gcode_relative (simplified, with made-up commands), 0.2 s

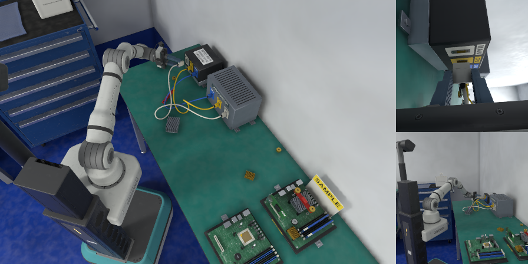R 708 -138 72, -14 -99 -1, 0 0 100, 27. Base. Camera -368 -507 1142, 53 12 -84, 25 -97 2

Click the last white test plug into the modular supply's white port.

G91 G1 X0.4 Y-0.2 Z0.0 A0.0 B0.0 C-0.2 S0.1
